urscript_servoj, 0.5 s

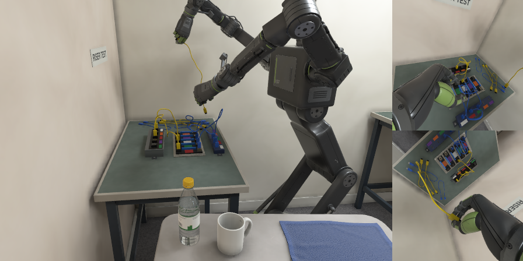R joints 140 51 -109 84 90 -102 -67, 483 -427 515, 28 -81 -51, 27 58 -77, 7, tips 15 36 125, 24 59 125, 6 58 126, -10 43 56, -22 42 51. L joints 129 24 -142 112 -104 -7 -77, 451 -33 282, -29 -69 -67, -94 33 6, 15, tips 15 -26 124, 15 -68 125, 7 -43 74, -10 -40 66, -22 -39 60. Torso joints 457. Base. Camera 757 1036 553, -23 -91 -35, -97 24 -1
servoj([2.4494, 0.8987, -1.9055, 1.4607, 1.5774, -1.7838, -1.1645]) # right
rq_move(235) # right
set_thumb([0.015, 0.036, 0.125]) # right
set_index([0.024, 0.059, 0.125]) # right
set_middle([0.006, 0.058, 0.126]) # right
set_ring([-0.010, 0.043, 0.056]) # right
set_little([-0.022, 0.042, 0.051]) # right
servoj([2.2490, 0.4258, -2.4859, 1.9501, -1.8140, -0.1177, -1.3411]) # left
rq_move(215) # left
set_thumb([0.015, -0.026, 0.124]) # left
set_index([0.015, -0.068, 0.125]) # left
set_middle([0.007, -0.043, 0.074]) # left
set_ring([-0.010, -0.040, 0.066]) # left
set_little([-0.022, -0.039, 0.060]) # left
set_torso([0.457])
set_base([0.000, 0.000, 0.0000])

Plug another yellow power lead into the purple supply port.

rq_move(255) # right
set_thumb([0.016, 0.049, 0.120]) # right
set_index([0.023, 0.054, 0.123]) # right
set_middle([0.006, 0.052, 0.122]) # right
set_ring([-0.010, 0.042, 0.057]) # right
set_thumb([0.015, -0.025, 0.124]) # left
set_little([-0.021, -0.039, 0.060]) # left
set_base([0.000, 0.000, 0.0002])
